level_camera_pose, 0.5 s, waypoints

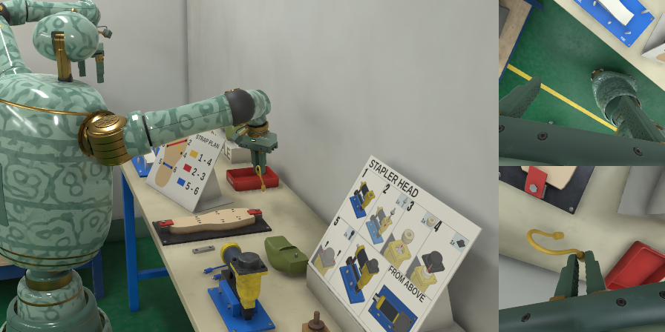R 38 735 1965, 7 99 11, -84 0 54, 11. L -525 529 2290, 0 100 0, 66 0 -75, 110. Base. Camera 861, 0 35 94, 100 -1 0
R509684741507599511416500554011 L369632822500600500566500425110 B500500500

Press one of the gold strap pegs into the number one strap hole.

R501683731481598490450499587000
